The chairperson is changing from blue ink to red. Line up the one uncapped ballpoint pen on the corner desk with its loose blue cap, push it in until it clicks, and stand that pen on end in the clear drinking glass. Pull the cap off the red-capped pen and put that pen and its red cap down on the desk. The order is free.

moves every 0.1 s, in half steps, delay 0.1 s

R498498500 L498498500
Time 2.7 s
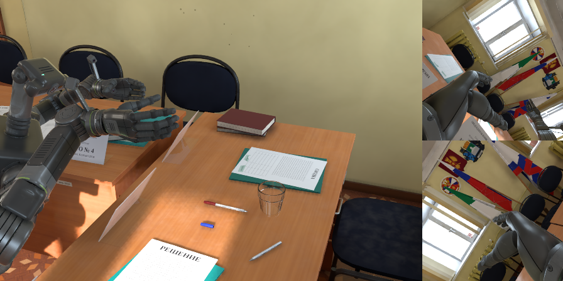C527 R473601493591483538538495408096t515488623i521606624m504606625r487607622l472604602e398640430 L429633606526483405404502474096t515512623i521394624m504394625r487393622l472396602e339680688

Rm500498500
Ri498500500m500481499r500489501l500498501
Ri496500500m500456485r500458494l502476507
Ri495500500m502445462r502437467l506446496
Rm502460457r503450448l507440468
Ri498500500m502483470l505462455
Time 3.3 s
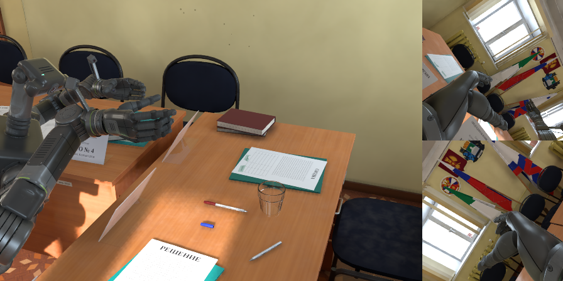C527 R473601493591483538538495408080t515488623i517606624m504560608r488561613l474576609e398640430 L429633606526483405404502474096t515512623i521394624m504394625r487393622l472396602e339680688

Rr501497480l501489465
Rm500499494l500500486
Rm500500495r500500498l500502495
Rr500501496l501501497 Lm500502500
Li498500500m500519499r500511501l500502501
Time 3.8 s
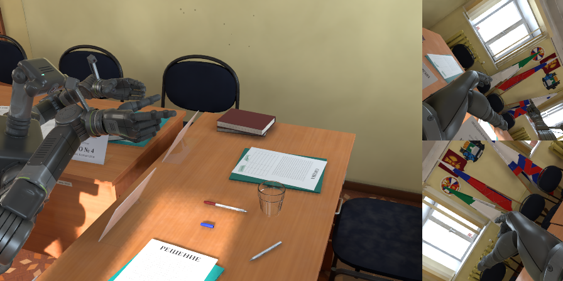C527 R473601493591483538538495408072t515488623i515605624m506543576r490539570l478538562e398640430 L429633606526483405404502474096t515512623i521394624m504394625r487393622l472396602e339680688

Rr500500498l500500499 Li496500500m500544485r500542494l502524507
Rr500500499 Li495500500m502555462r502563467l506554496
Lm502540457r503550448l507560468
Li498500500m502517470l505538455
Ll501511465
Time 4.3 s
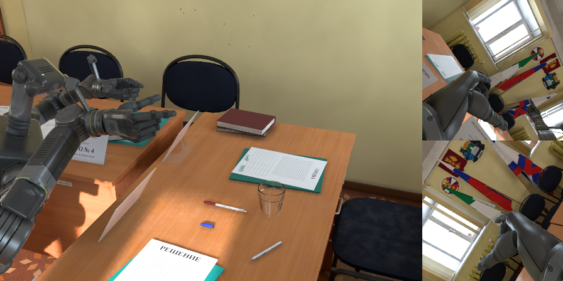C527 R473601493591483538538495408072t515488623i515606624m506543574r490540566l479539560e398640430 L429633606526483405404502474073t515512623i516396624m505453590r489457590l477451597e339680688

Lm500501494l500500486
Lm500500495r500500498l500498495
R496500501504502499500t500506501i500495501 Lr500499496l501499497
R495504505510502499500t500511501i500489501 Lr500499496
R496508509519506501500t500512501i500488501 Lr500500498l500500499
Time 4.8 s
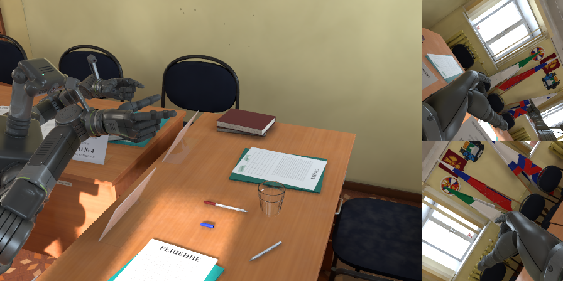C527 R473601493591483538538496408069t515489623i515604624m506543574r490540566l479539560e398639430 L429633606526483405404502474072t515512623i515395624m506457575r490460569l479461561e339680688

R497512513530508503500t500510499i500488495 Lr500500499
R496516517536510503500t500510494i500487487
R497520519538512503500t500512485i500487483
R497520521538514505500t501511484i501490488
R499520521538514505500t501509488i502490495 L498498499
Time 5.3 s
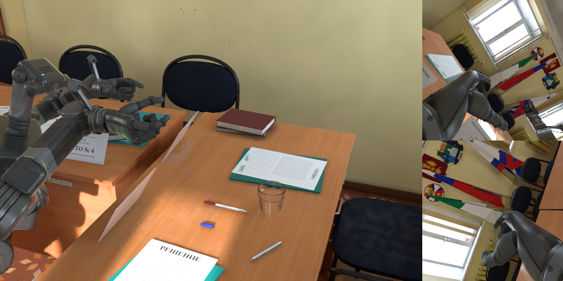C527 R473604496593476526531519407037t516509618i516580613m506543574r490540566l479539560e398627437 L429633606526483405404502474072t515512623i515394624m506457574r490460566l479461560e339680688

R499522521538512505500t501511495i501490499
R499524521539512507500t501510499i501495500
R500524523537514507500t500504500i500497500
R500524523537516507500
R502524524537516509500
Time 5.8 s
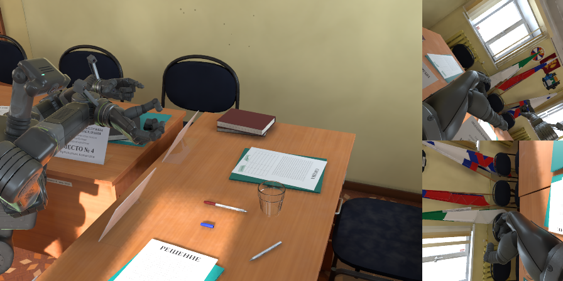C527 R474610500597475507519550416017t517524607i517569608m506543574r490540566l479539560e402614448 L429633606526483405404502474072t515512623i515394624m506457574r490460566l479461560e340680688

R504524524537514509500t500502500
R504526524537514509500t500499500i500499500
R504526524537516509500t500505498i501493498m500500499r500500498l500500499
R504526524535516510500t500502500i500499500m500501500r499500500l501500500
R506526523535516510500t501505499i501497499m500500499r500500499l500500499
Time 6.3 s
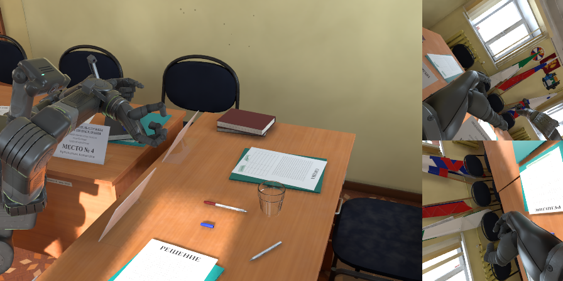C527 R475617505598482489506573432017t517524607i517568608m506543574r490540566l479539560e407607459 L429633606526483405404502474072t515512623i515394624m506457574r490460566l479461560e340680688

R506526523535518510500t500500501i499503501m500500501r500500501l500500501
R508526525536518511500t500499500
R508526525534518512500e530500528
R510528524536518511500i500501500
R510528522534518510500
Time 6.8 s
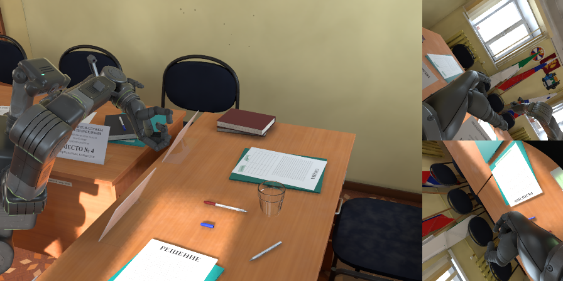C527 R477625511595499469488591460014t517526606i517567608m506543574r490540566l478539560e413604467 L429633606526483405404502474072t515512623i515394624m506457574r490460566l479461560e339680688

R510528524534518510500
R510528522534518512500l500500499
R512530524534520512500
R514530523534520512500
R516530523532520512500
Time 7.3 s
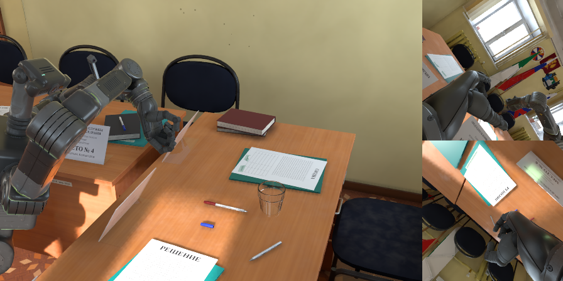C527 R479634517588519456475596491014t517526606i517567608m506543574r490540566l478539559e419605472 L429633606526483405404502474072t515512623i515394624m506457574r490460566l479461560e340680688

R516528523532520512500l501500500
R516530523532522512500
R516532523534522510500e532518511
R518532522532522511500
R519532520532524511500
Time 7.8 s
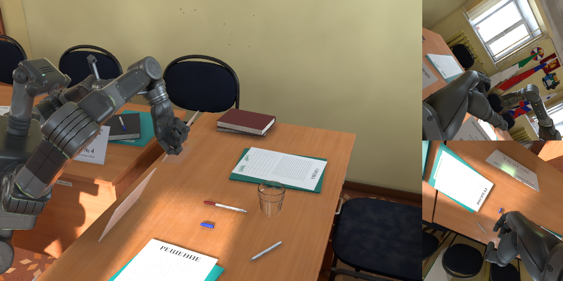C527 R483642523576541449466591523014t517526606i517568608m506543574r490540566l479539559e425608476 L429633606526483405404502474072t515512623i515394624m506457574r490460566l479461560e339680688

R520532522532524512500
R520534522532524511500
R520534522532524511500
R522534521530524511500
R522534521530524511500
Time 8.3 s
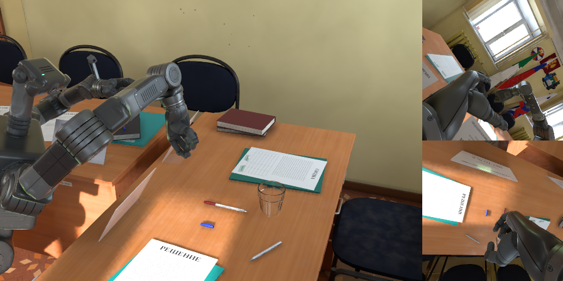C527 R488652529560561449466578553014t517526606i517568608m506543574r490540566l479539559e431612478 L429633606526483405404502474072t515512623i515394624m506457574r490460566l479461560e339680688

R524536521529526509500
R523538519531526509500
R523538519531528509500e525532494
R523540519529528509500e525534494
R526540520529528507500
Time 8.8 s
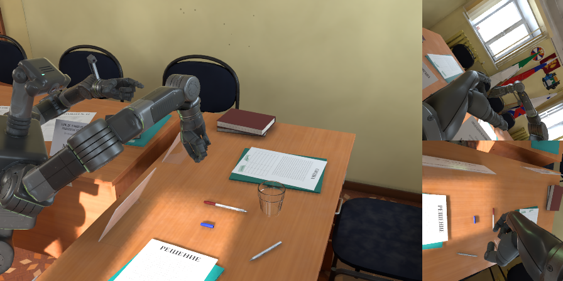C527 R493662534543579455475558578014t517526606i517568608m506543574r490540566l479539559e437618477 L429633606526483405404502474072t515512623i515394624m506457574r490460566l479461560e339680688

R528540520529528507500
R525540518528528505500
R525542518528528505500
R525546518528530505500
R527546518528530505500
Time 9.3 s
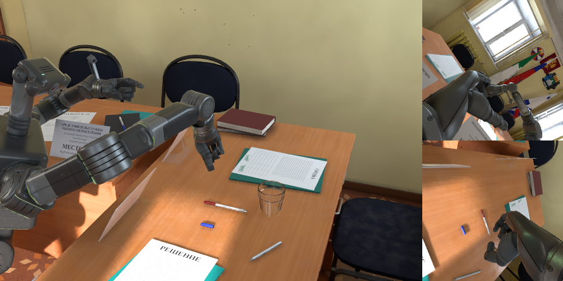C527 R500673540527590467494536593014t517526606i517568608m506543574r490540566l479539559e441625476 L429633606526483405404502474072t515512623i515394624m506457574r490460566l479461560e339680688

R527548518528530503500
R527550516527532501500
R527552516527532499500e511534485
R526556514527532499500e513536486
R526562514525528500500e512534491
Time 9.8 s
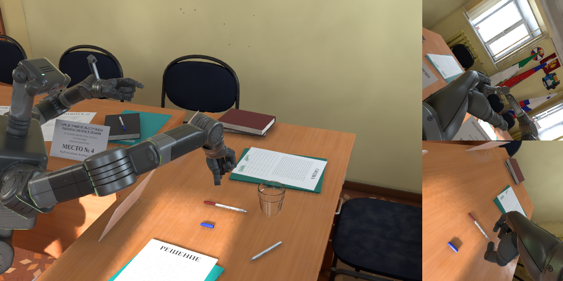C527 R506685545518596481516517597014t517526606i517568608m506543574r490540566l479539559e444632473 L429633606526483405404502474072t515512623i515394624m506457574r490460566l479461560e339680688

R524570513520526499500e514530498
R517568510514518498500
R510554506
R503532503
R499514502
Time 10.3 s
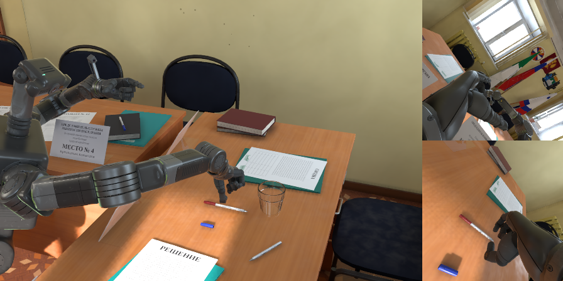C527 R512701548515599494536500593014t517526606i517568608m506543574r490540566l479539559e446639472 L429633606526483405404502474072t515512623i515394624m506457574r490460566l479461560e339680688

hold
R498498499
hold
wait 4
R498494500
hold
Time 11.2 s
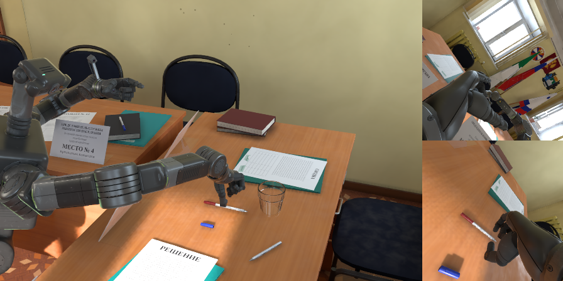C527 R512704549516599494536500593014t517526606i517568608m506543574r490540566l479539559e447639472 L429633606526483405404502474072t515512623i515394624m506457574r490460566l479461560e339680688

hold
R498496499
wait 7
R494510510500502500500
R493524520
R491536531
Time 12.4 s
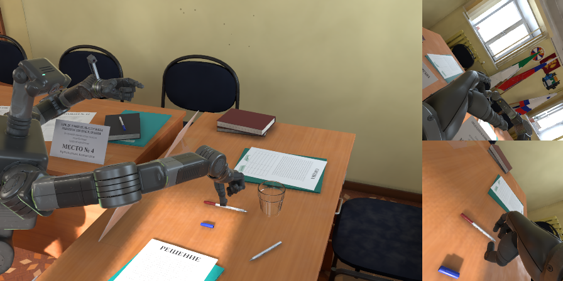C527 R512704549516599494537500593014t517526606i517568608m506543574r490540566l479539559e447639472 L429633606526483405404502474072t515512623i515394624m506457574r490460566l479461560e339680688

R494540533
R494540524500502500500
R495536512e511518512
R497528503e507516504
R498524499
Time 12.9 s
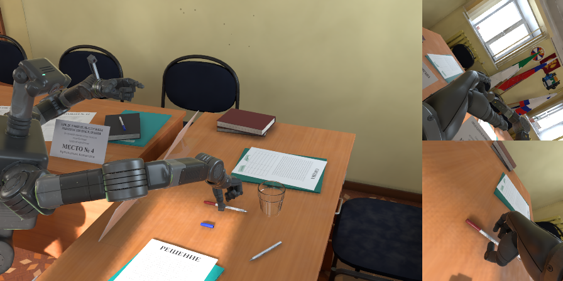C527 R511714555515599493538500593014t517526606i517568608m506543574r490540566l479539559e450640478 L429633606526483405404502474072t515512623i515394624m506457574r490460566l479461560e339680688

hold
R498506499
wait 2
Ri500501502
Rt501505500i500496501
hold
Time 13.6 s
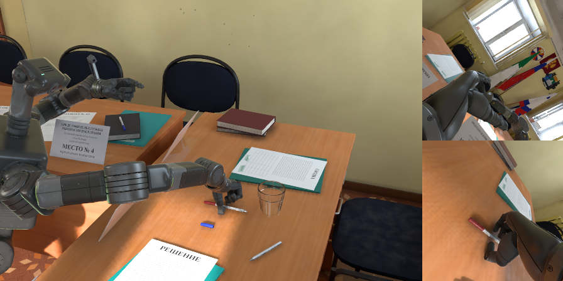C527 R511717556516599494538500593014t517526606i517567607m506543574r490540566l479539559e450642478 L429633606526483405404502474072t515512623i515394624m506457574r490460566l479461560e339680688

hold
Rt500502500i500496501
Rt500502500
Ri500496501
Rt500503500i500496501
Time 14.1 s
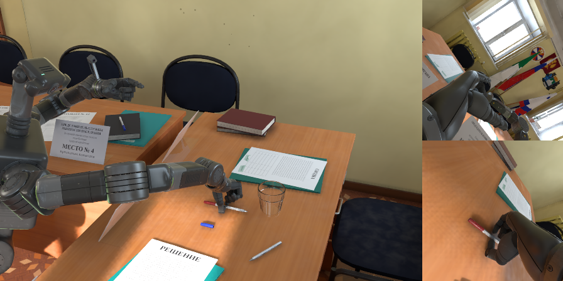C527 R511717556516599494538499593006t517532606i518562607m506543574r490540566l479539559e450642478 L429633606526483405404502474072t515512623i515394624m506457574r490460566l479461560e339680688

Rt500503500i500496501
Rt500503500i500496501
Rt500503500i500496501
Ri500496501
Rt500502500i500496500
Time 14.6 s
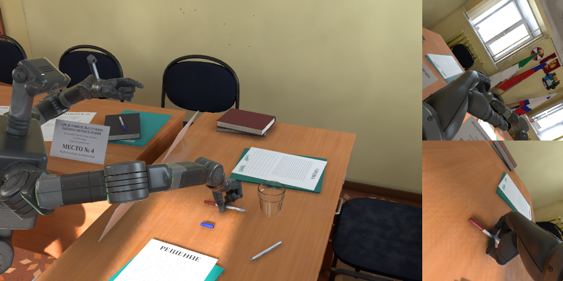C527 R511717556516599494538499593000t518536606i518558607m506543574r490540566l479539559e450642478 L429633606526483405404502474072t515512623i515394624m506457574r490460566l479461560e339680688

Rt500502500i501495500
Rt500499499i500499499
Rt500502498i500497499m500500497r500500497l500500498
hold
R497502495m500500497r500500497l501500497
R497494495m500500497r500500497
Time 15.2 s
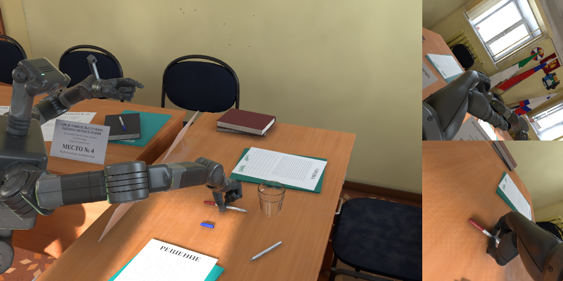C527 R511717556516599494538499593000t517537605i519555607m506543572r490540564l479539558e450642478 L429633606526483405404502474072t515512623i515394624m506457574r490460566l479461560e339680688

R497488495t501503499m500500497r500500497l501501498
R500480498m500500497r500500497l500500498
R498478500t500502499m500500497l500500498
R498478500i500498499r500501499l500501499
R498482499t500501500
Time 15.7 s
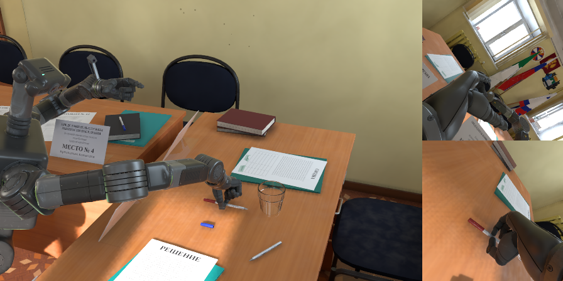C527 R511714555515599494538500593000t518537606i519555608m506544567r490540560l479539554e450640478 L429633606526483405404502474072t515512623i515394624m506457574r490460566l479461560e339680688

Rm500500501
Rl500500501
hold
hold
hold
R498484500 L496498499500500506500t500497501i500502501
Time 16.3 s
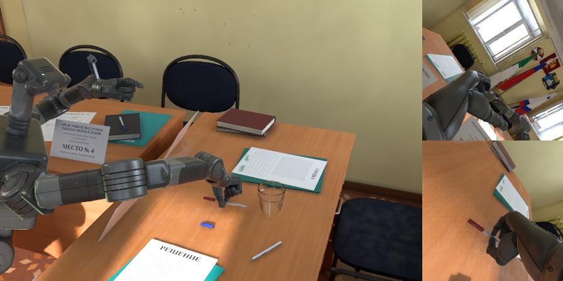C527 R511712555515599493538500593000t517536606i519555608m506543567r490541560l478540555e449639478 L429633606526483405404502474072t515512623i515394624m506457574r490460566l479461560e339680688

R496468501t501503499 L493498498502500514500t500492502i500508502
R494444501501498498500i501497499m500501500l500500499 L489494497502498524500t500489501i500512501
R490430501503496495500m500501499r500501499e488486485 L488494495502498531500t500488500i500511500
R484416500505492495500 L492498492501498537500t500491498i500507498
R478410502507490494500t500503499 L495500489502498539500t500491493i500508490
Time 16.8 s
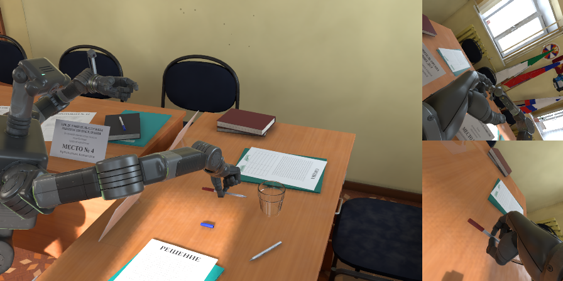C527 R510701556518598495536498593000t518537606i519555608m506544567r490541559l478540554e447636476 L427632606529488405405485473051t515499624i515409626m506457574r490460566l479461560e339676688

R472408505508490492500 L498502486504498540500t500488485i500512482
R467408506508488492500 L504504483504498540500t501490485i501510485
R460412506508486492500 L509506477502498541500t501491489i501509492
R456414507510486491500e478492471 L512508474502498539500t501489495i501510498
R451418508512486489500e480496470 L517510471502498539500i501511499
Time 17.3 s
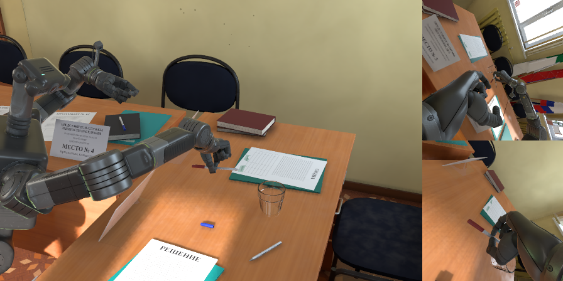C527 R502679557525597504526490596000t518537606i519555608m506544567r490542559l478540554e441631469 L428634602533500406416454471026t517483607i516426608m506457574r490460566l479461560e347669688

R446420508512484489500 L523512469504498540500t501492500i501505500
R442420508512484489500 L526514464504498540500t500499500i500501500
R438426509512482489500 L531518461502498541500t499502499i500502499m500500499r500500499l500500499
R433430511514482488500 L537520458502498539500t500502500i500502500m500499500r499500500l501500500
R431434511513482486500 L542522454502498539500t500497500r499500500
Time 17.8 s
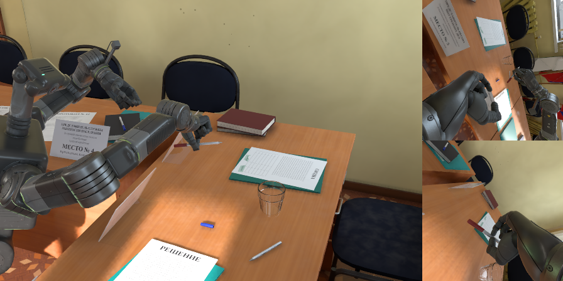C527 R489660560533593517511478597000t518537606i519555608m506544567r490542559l478540554e435629462 L435639594532513406437429468016t516476606i517434607m506457574r490460566l479461559e364660683

R425438513515480486500t501503499i500497498e482508471 L544524447502498539500t501496500m500500501r500500501
R423446513515480486500e487514474 L547526443502498539500t500499499i500502499r501500500
R430462516515480486500m500500499 L550528438504498538500t501497499i501504499m500500498r500500498l500500498
R442476517514482488500t501504498i501496498r499501499l500501499 L550528438503498534500t500501500i500501500m500499500r500500499l499500500e569474439
R463494516508488492500t501503498i501497498 L538522447502498522500t500497500i500502500m500500499l500500499
